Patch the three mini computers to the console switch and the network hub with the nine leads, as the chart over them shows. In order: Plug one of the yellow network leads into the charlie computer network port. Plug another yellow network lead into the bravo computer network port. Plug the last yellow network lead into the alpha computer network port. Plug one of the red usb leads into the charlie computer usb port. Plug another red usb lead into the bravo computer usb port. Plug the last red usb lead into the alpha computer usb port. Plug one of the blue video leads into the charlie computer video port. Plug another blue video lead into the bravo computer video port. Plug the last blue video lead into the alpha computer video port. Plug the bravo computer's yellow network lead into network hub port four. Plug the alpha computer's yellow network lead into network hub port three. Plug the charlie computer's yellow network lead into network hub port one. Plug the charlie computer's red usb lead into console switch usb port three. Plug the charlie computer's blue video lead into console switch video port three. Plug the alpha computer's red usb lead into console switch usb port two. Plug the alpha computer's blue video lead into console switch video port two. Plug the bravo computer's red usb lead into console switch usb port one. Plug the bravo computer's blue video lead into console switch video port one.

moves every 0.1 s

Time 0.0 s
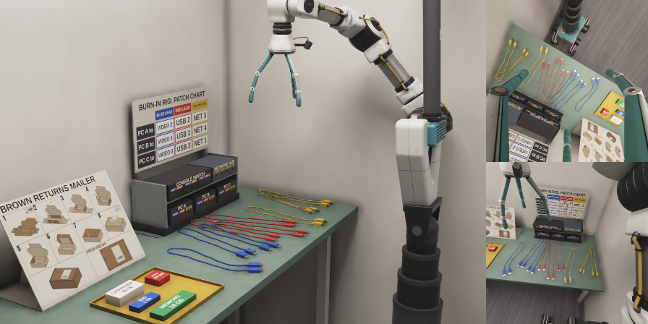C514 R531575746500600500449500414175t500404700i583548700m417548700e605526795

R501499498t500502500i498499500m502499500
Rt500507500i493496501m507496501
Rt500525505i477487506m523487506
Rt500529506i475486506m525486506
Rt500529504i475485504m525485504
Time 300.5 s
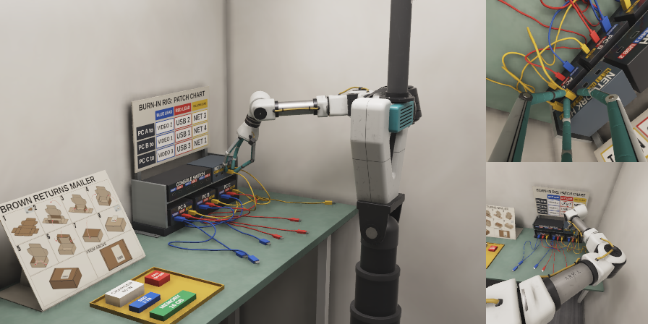C514 R491657838465592520413460528020t500491700i518520703m488506699e603586796

Rt500508498i495490498
Rt500506498i498496499
Rt500504498
Rt500503498i500501500
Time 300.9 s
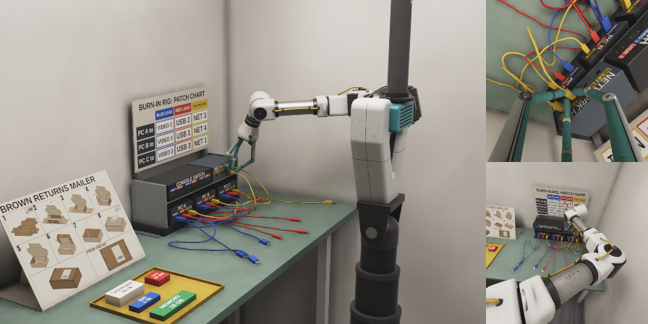C514 R490657838465592520413460528014t500490699i514511701m488506699e603586796

Rt500502499
R498499498t500501499
R501495497t500501500
R505489495t500502501
R514476490t500502502
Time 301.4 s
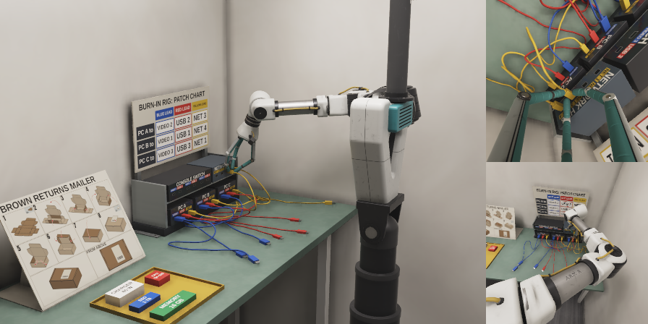C514 R490656838465591520413460528015t500489699i513512701m488506700e604586796

R525464485500501500500
R541461482498505498500t500500501i501500500e539482503
R554468482495509496500t500499499i502499499e543482502
R564483485492514494500i503498499e544485500
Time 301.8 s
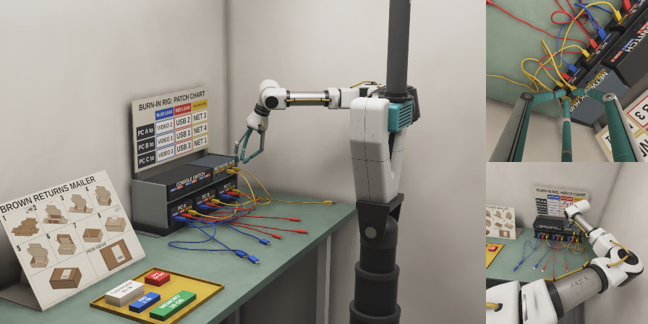C514 R502645833467592520414462533015t500490701i514512701m488506699e616581797

R568496489491517493500t500499499
R570507492489519492500i502499499
R570514494489520492500
R569520495488520493500
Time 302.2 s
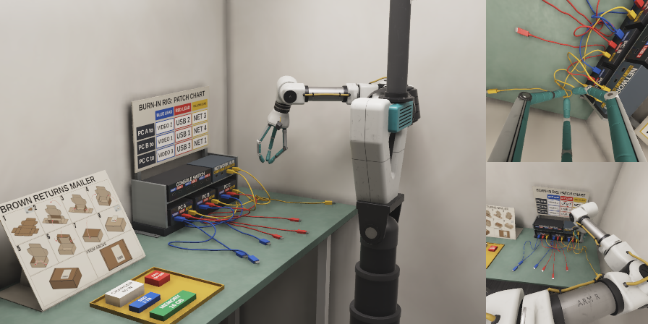C514 R527646830478596515420474555016t500489700i517510700m488506699e632578796

R567526495488520494500
R565531496487520495500
R562536496487520496500
R556542497488520497500
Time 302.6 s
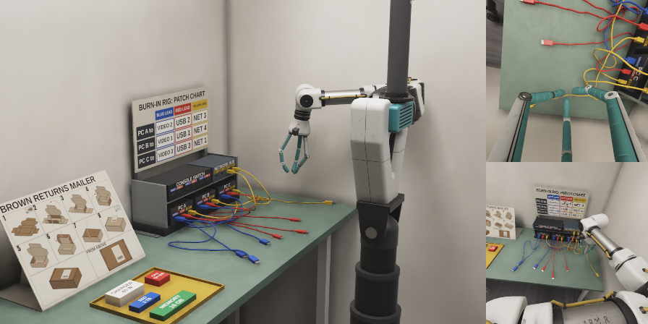C514 R550657828486599504435488575016t500489700i517510699m489506699e646577792

R548548497489518497500
R535548498491514498500
R523543498494509499500
R512532498497505500500
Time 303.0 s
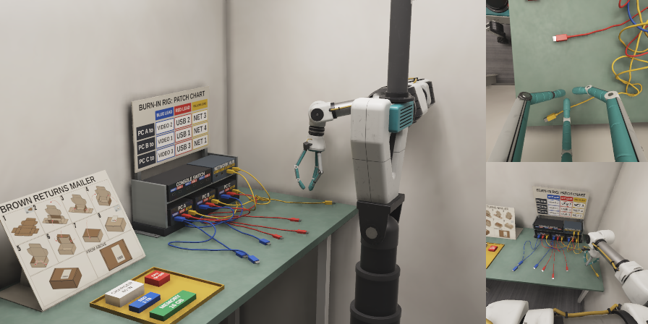C514 R564673827489599495449499586016t500489700i517510699m488506699e651577790

R506521498
R502511498
hold
hold
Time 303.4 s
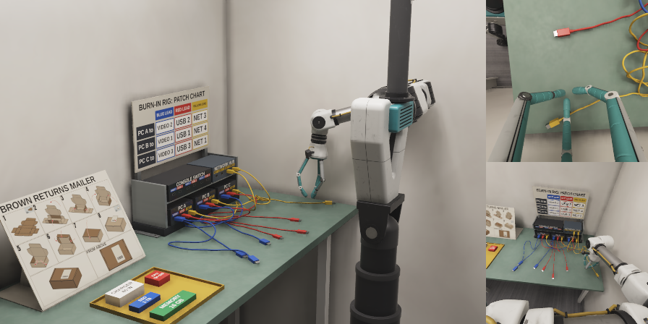C514 R565680827488599494451499587016t500489700i517510699m488506699e651578790

hold
hold
hold
R499498499
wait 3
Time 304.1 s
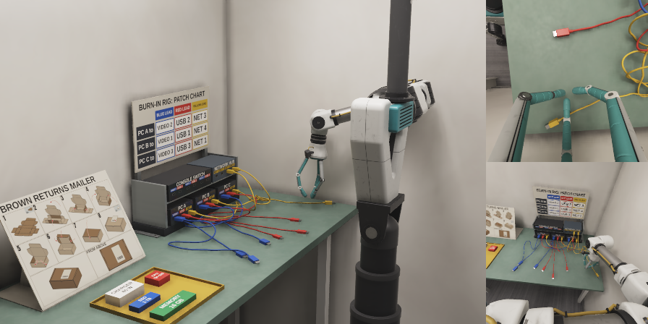C514 R565679827488599494451499587016t500489700i517510699m488506699e651578790

hold
Rt500525489i508505500m486509500
Rm478513504
Rt500524489m476514504
Rt500511495i502501500m476514502
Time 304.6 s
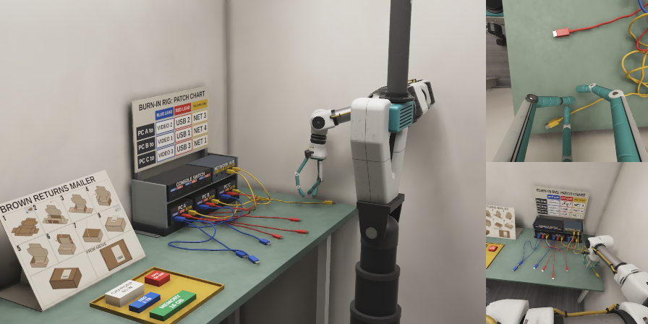C514 R565679827488599494451499587041t500515688i525514700m468518703e651578790

Rm475514500
Rm475514498
Rm479512498
Rm484509498
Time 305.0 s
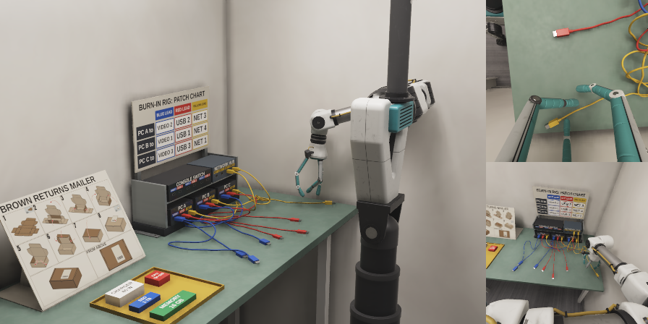C514 R565679827488599494451499587068t500521686i525514700m438536702e651578790

Rm489507499
Rm491506499
Rm491505499
Rm491505499
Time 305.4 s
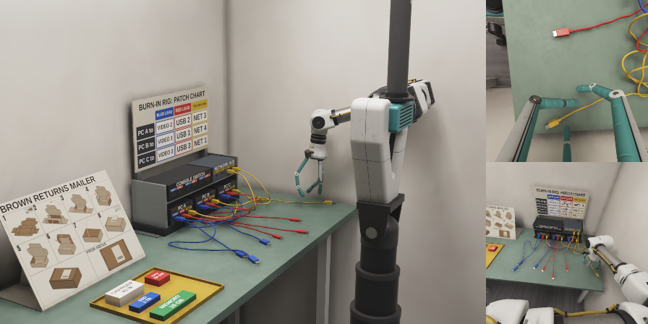C514 R565679827488599494451499587079t500521686i525514700m424544701e651578790

Rm493504499
hold
R501502498
R502506498
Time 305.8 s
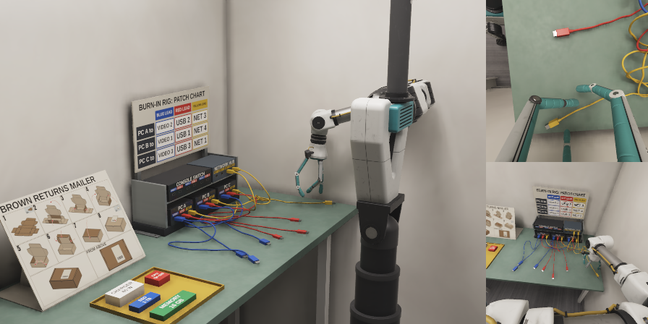C514 R565680827488599494451499587085t500521686i525514700m417548700e651578790

R504511497
R504515497
R504516497
R503516497
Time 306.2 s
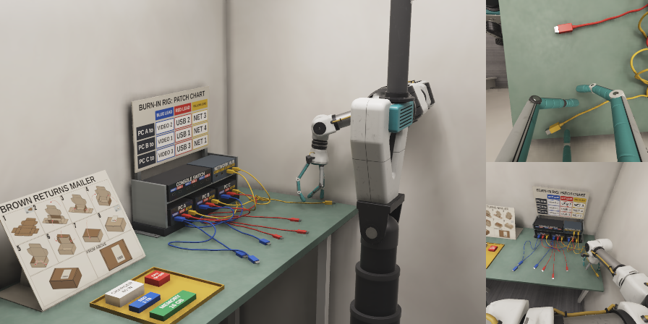C514 R566685827488599494451499587085t500521686i525514700m417548700e651579790

R502512498
R501508497
R500504496
R498501493
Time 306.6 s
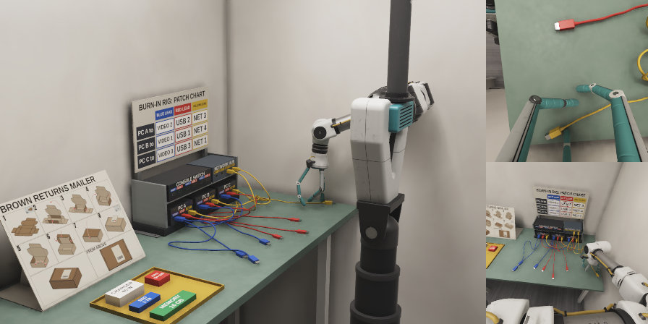C514 R566689826488599494451499587085t500521686i525514700m417548700e650580790

R496499488
R494498485
R493498483
R493498483
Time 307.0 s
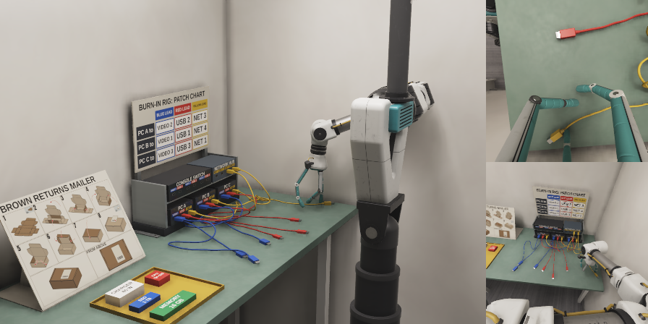C514 R564689822488599494451499587085t500521686i525514700m416548700e650580790

R493499482
R493499483
R494499485
R495497489500500499500
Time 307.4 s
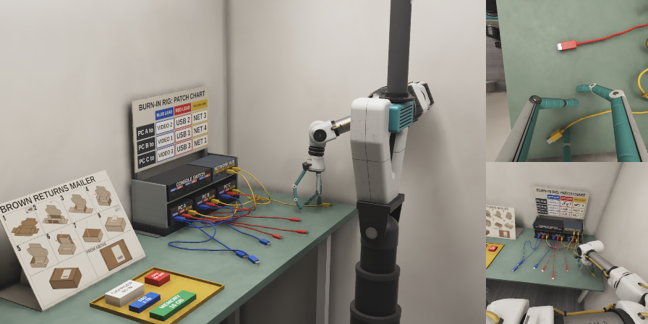C514 R562689817488599494451499587085t500521686i525514700m416548700e650580790

R498493495
R501487501
R506479508
R510474513
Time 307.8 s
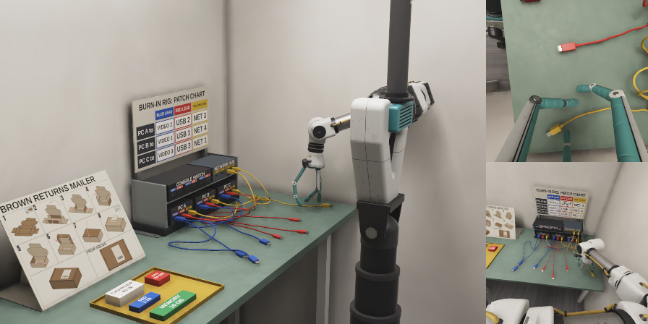C514 R562684818489599494451500587085t500521686i525514700m416548700e650580790

R513472516
R514475516
R512481513
R509486509
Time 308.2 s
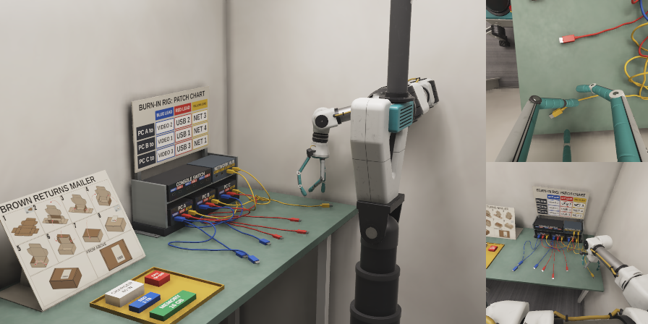C514 R567677823489599494451500587085t500521686i525514700m416548700e654577789

R505492504
R503496501
hold
hold
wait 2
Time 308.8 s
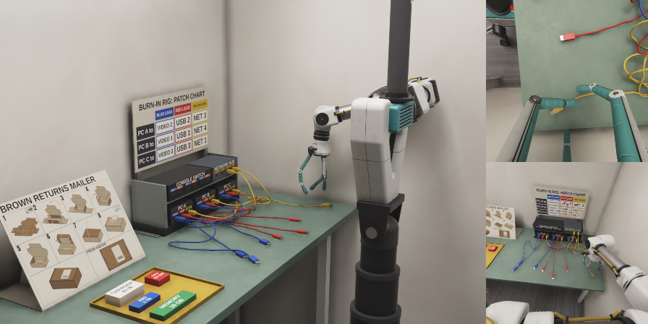C514 R568676824489599494451500587085t500521686i525514700m416548700e655576788

Rt500485508i492495500m503498499
Rt500475512m510494502
Rt500475511m525486507
Rt500483506i498499500m525486506
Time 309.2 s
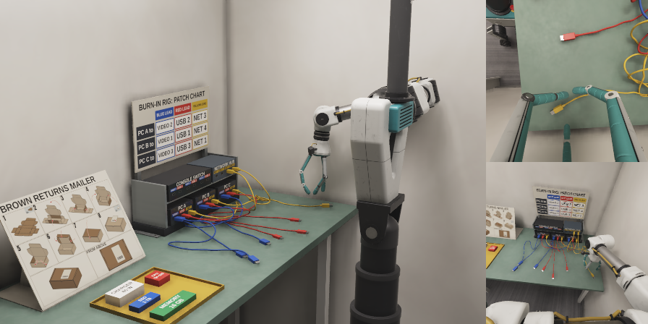C514 R568676824489599494451500587055t500495698i517510700m434538704e655576788

Rm525485504
Rm525485502
Rm525485500
Rm525486498
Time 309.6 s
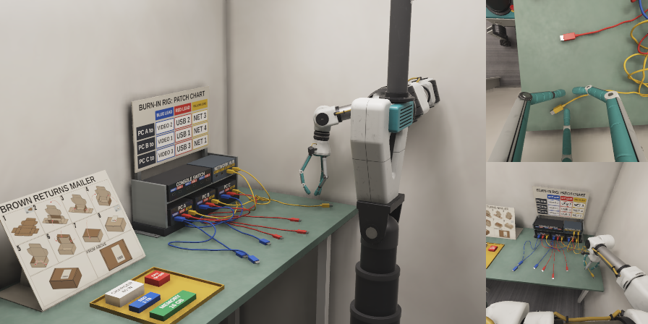C514 R568676824489599494451500587033t500490700i517510700m466519706e655576788

Rm520488497
Rm516491496
Rm511494495
Rm507496496
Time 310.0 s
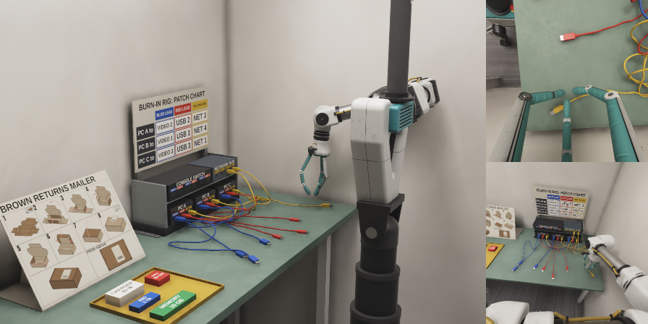C514 R568676824489599494451500587017t500490700i517510700m487507701e655576788

hold
R501498499500501500500
R503499499501504500500
R505499500501508500500
R508500500502518500500
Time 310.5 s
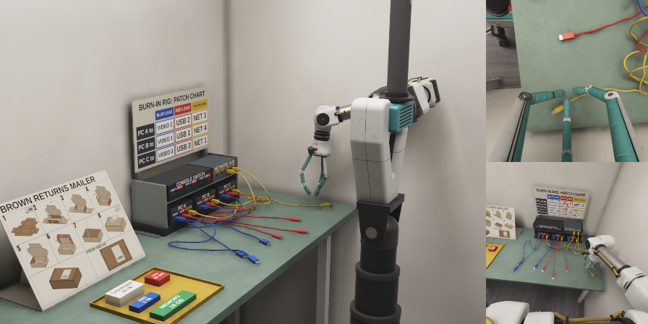C514 R568676824489599495455499589016t500490700i517510700m488507700e655576788

R509500500503528499500
R510500499504538498500
R509500499505543497500
R509500499504546496500
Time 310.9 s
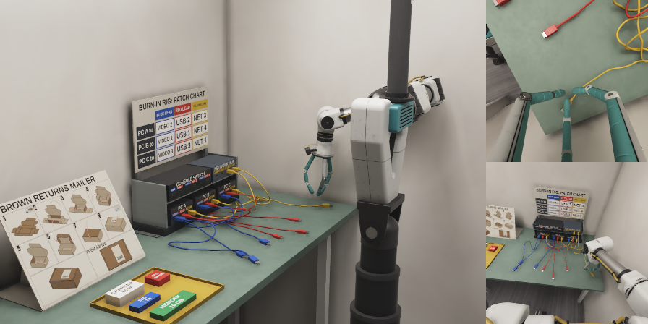C514 R572676825491600503492496600016t500490700i517510700m488506700e658575787

R509500499504547496500
R509500500503548495500
R509501501503548495500
R508500501502548494500
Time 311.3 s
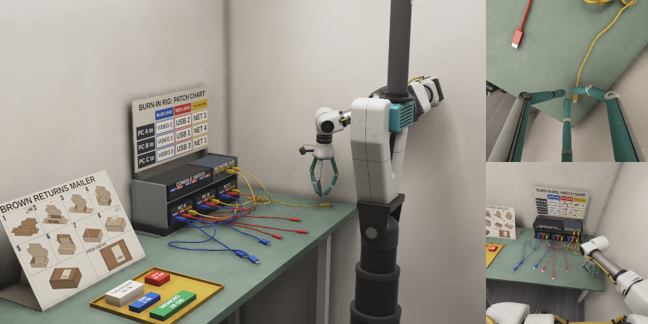C514 R575677826501600510546491588016t500490700i517510700m488506700e657576787

R508500502501547494500
R508500502500547494500
R509501502500545495500e486505507
R509501502499540495500e487503506
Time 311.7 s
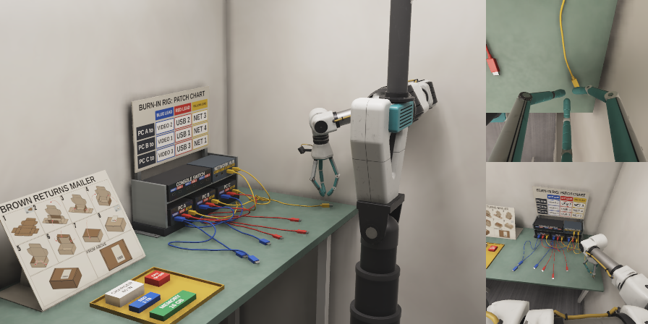C514 R579678827512599506585486551016t500490700i517510700m488506700e652578789

R508500502499534496500
R507499501499524497500
R507499501500515499500
R505499500500507499500
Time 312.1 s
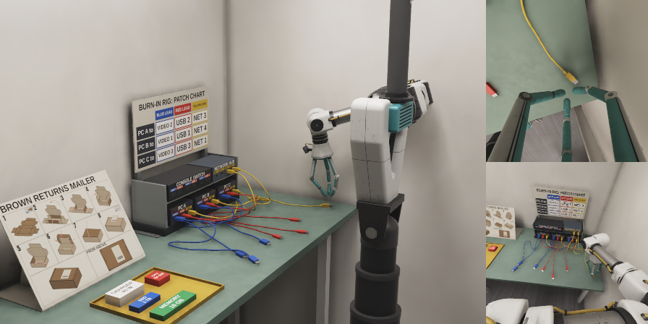C514 R582678828517599500596483521016t500490700i517510700m488506700e650579790

hold
hold
hold
R498501502
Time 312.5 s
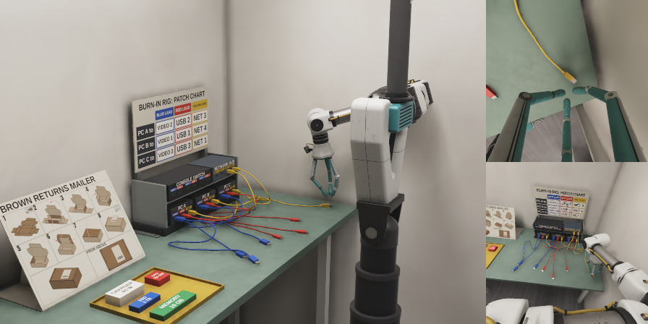C514 R582678828518598500597483518016t500490700i517510700m488506700e650579790

R496504506
R492509510
R490514513500501500500
R491519511
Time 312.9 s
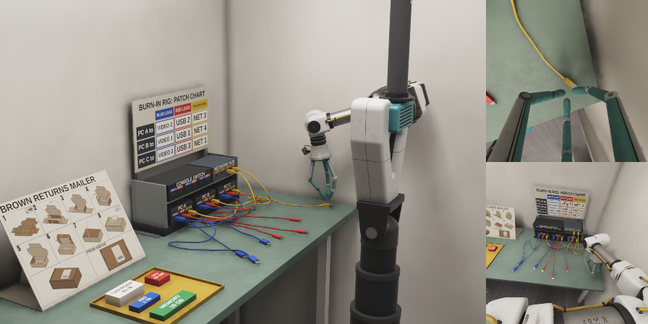C514 R580681831518598499597483518016t500490700i517510700m488506700e646580792

R494522508
R496521504
R498517501
R500512500
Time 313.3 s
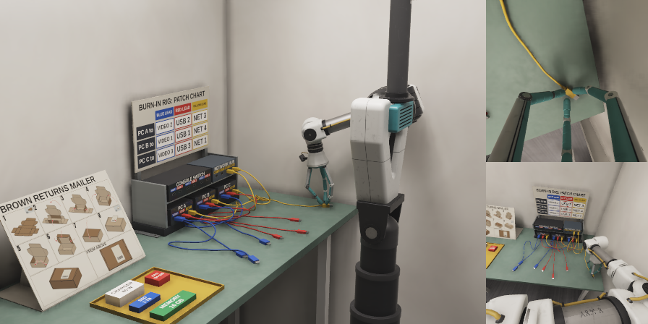C514 R578689834518598499597483518016t500490700i517510700m488506700e641583793

R500507499
hold
R500501499
Rt500499500
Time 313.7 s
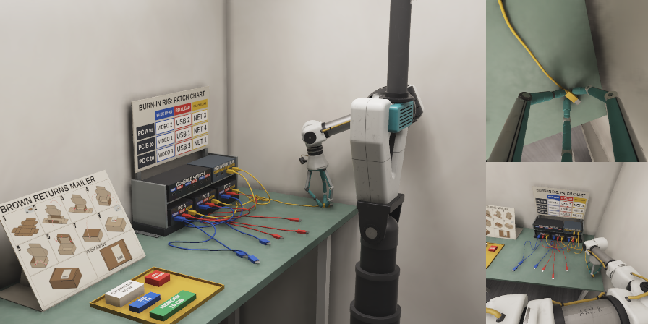C514 R578691834517598499597483518016t500490700i517510700m488506700e641584793

Rt500498500
hold
Rt500501500i490494500m506497500
hold
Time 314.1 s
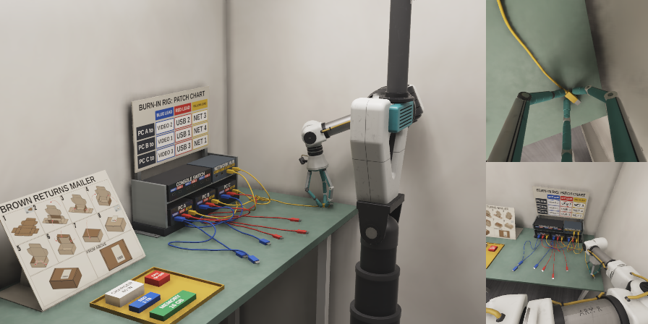C514 R578691834517598499597483518014t500490699i515509700m489506700e641584793

Rt500502501m507496500
Rt500503501i488494498m510495498
Rt500505500i484491495m514494495
Rt500506499i479489493m518493493
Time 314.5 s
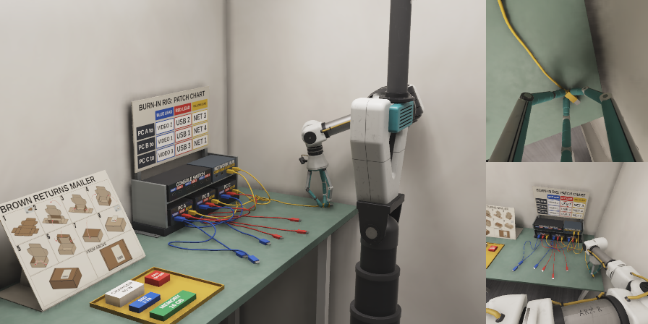C514 R578691834517598500597483518010t500490701i513507702m491504701e641584793

Rt500507498i477488490m520493491
Rt500507497m522494491
Rt500508495i476488490m523495490
hold
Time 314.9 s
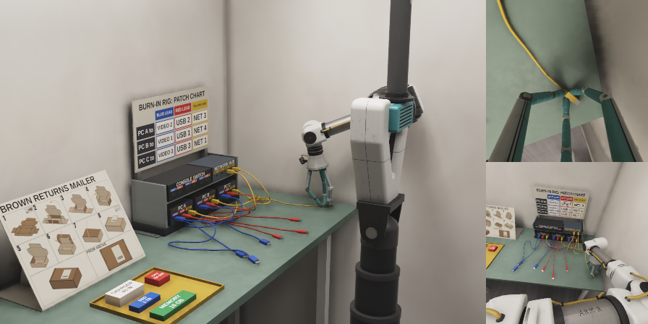C514 R578691834518598499597483518009t500491699i512506701m491503700e641584793

hold
R500499498
hold
hold
R500493498
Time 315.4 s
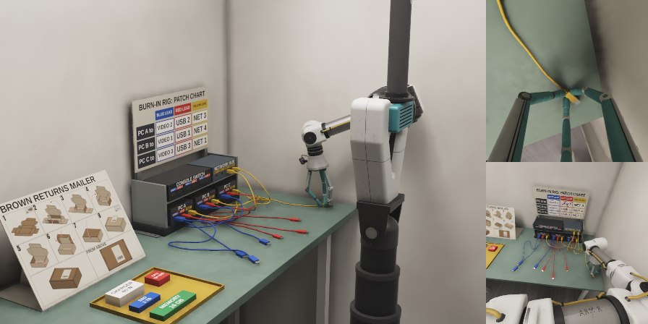C514 R578691834518598499597483518009t500491699i512506701m491503700e641584793

R499486498
R494474496500499500500
R488464494500496500500
R476455490500486500500
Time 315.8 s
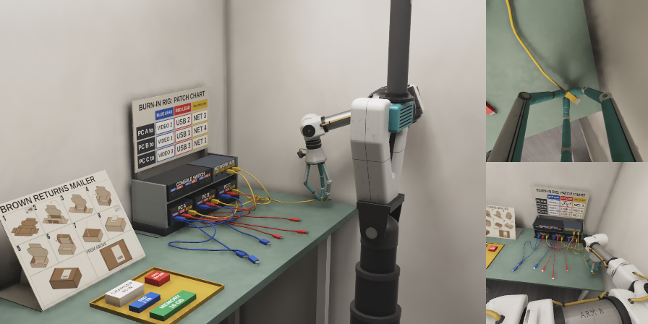C514 R576682833517598500596483520009t500491699i513506701m492503700e642583793

R467452486500474500500
R461455483500463501500
R460462482501456501500e487495504
R460468482501454500500e485496504
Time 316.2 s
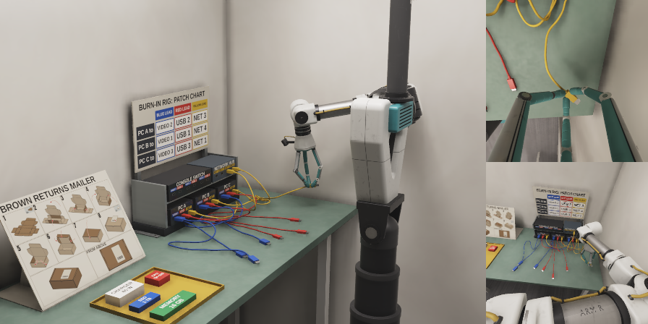C514 R562668829515599508579484559009t500490699i513506701m492503700e639581794

R459471482501453500500e484497504
R458474482500453500500e483497504
R458476482499453501500e481499504
R458478482499453501500e483499503
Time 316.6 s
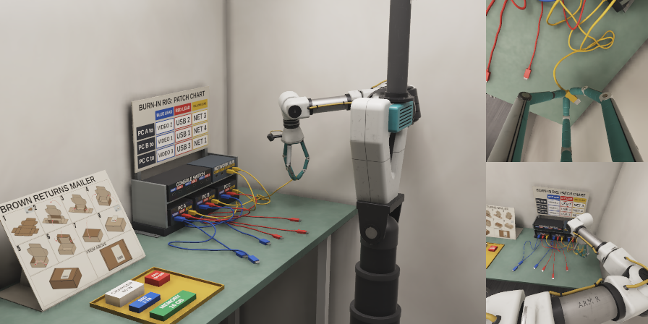C514 R547660823508599514536484592009t500490699i513506701m492503700e633580795

R457480482500453501500e481501503
R456482482500453501500e480500503
R455484483500453501500e478500503
R454485484500453501500e474498503
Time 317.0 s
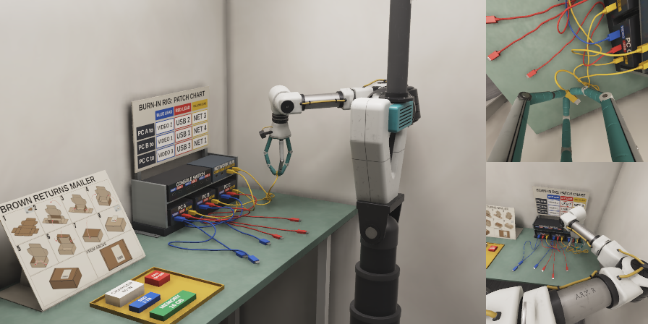C514 R531654818498599516481484597009t500490699i513506701m492503700e625580797

R453487485500453501500
R452489486500453501500
R452492488499453500500
R450496491499453500500
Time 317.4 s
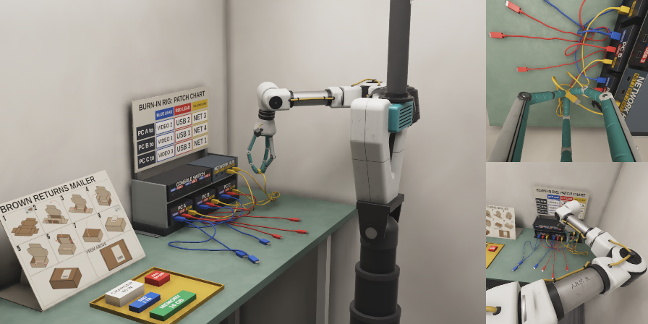C514 R514651814490599512433485572009t500490699i513505701m492503700e615580797

R448501495500453501500
R446507501500459501500
R446512507500468501500
R452514512500480500500e449504491
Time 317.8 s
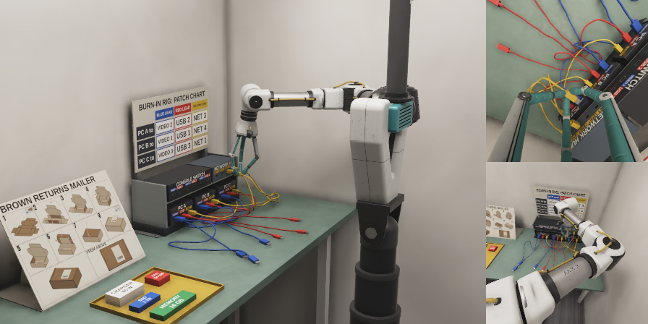C514 R495654814486599505408485535009t500490699i513505701m492503700e599582796

R461513513
R474509511
R484504507
R492502504501500501500
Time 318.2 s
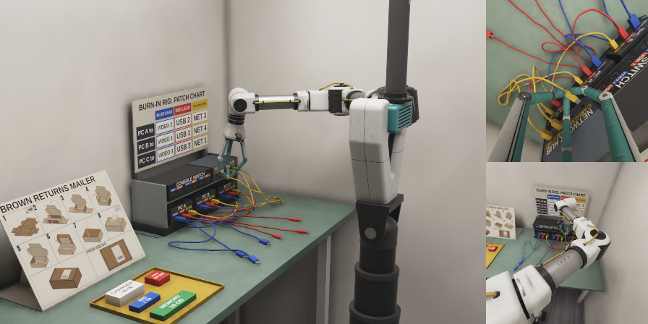C514 R486657818486599504406485530009t500490699i513505701m492503700e587582793

hold
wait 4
R501498498
hold
hold
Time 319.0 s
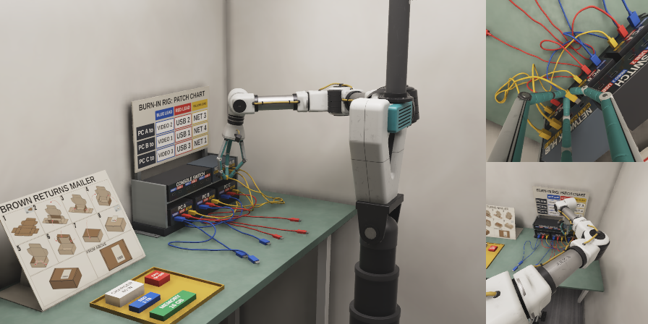C514 R485658819485599505406484530009t500490699i513505701m492503700e586583793

hold
R500498499497502500500
R500498500495505501500
R499498501494506501500
